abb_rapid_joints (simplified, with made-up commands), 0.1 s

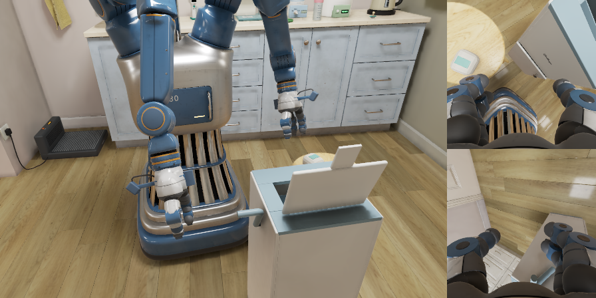R joints -27 84 -37 82 125 13 88, 626 -66 566, 51 8 -85, -85 14 -50, 60, tips 0 -42 116, 15 41 117, -15 41 117. L joints -10 73 -53 138 148 61 -15, 333 313 583, 45 4 -89, 70 -63 32, 90, tips 0 57 116, 15 -55 117, -16 -55 118. Torso joints 18. Camera 1108 -65 1026, -84 17 -52, 22 98 -3
T_ROB_R: MoveAbsJ [-26.9,83.5,-37.3,81.8,124.5,12.9,87.7], v10, fine, tool0;
T_ROB_R: g_MoveTo 60.3;
T_ROB_R: Set_thumb [0.0,-42.0,116.2];
T_ROB_R: Set_index [15.3,40.6,117.3];
T_ROB_R: Set_middle [-15.1,41.2,117.3];
T_ROB_L: MoveAbsJ [-10.1,73.4,-52.6,137.9,148.1,60.5,-14.7], v10, fine, tool0;
T_ROB_L: g_MoveTo 89.7;
T_ROB_L: Set_thumb [0.0,57.2,116.3];
T_ROB_L: Set_index [14.9,-55.1,117.3];
T_ROB_L: Set_middle [-15.6,-55.3,117.8];
Set_torso [18.1];

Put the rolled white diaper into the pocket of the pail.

T_ROB_R: MoveAbsJ [-26.5,82.3,-37.4,82.9,123.8,13.2,87.4], v80, fine, tool0;
T_ROB_R: g_MoveTo 59.9;
T_ROB_R: Set_thumb [0.0,-41.7,116.2];
T_ROB_R: Set_index [15.2,40.4,117.3];
T_ROB_R: Set_middle [-15.2,41.4,117.4];
T_ROB_L: MoveAbsJ [-6.6,79.8,-56.7,140.4,149.0,70.4,-25.7], v300, fine, tool0;
T_ROB_L: g_MoveTo 90.5;
T_ROB_L: Set_thumb [0.0,57.4,116.2];
T_ROB_L: Set_index [14.4,-55.3,117.1];
T_ROB_L: Set_middle [-15.6,-55.6,117.7];
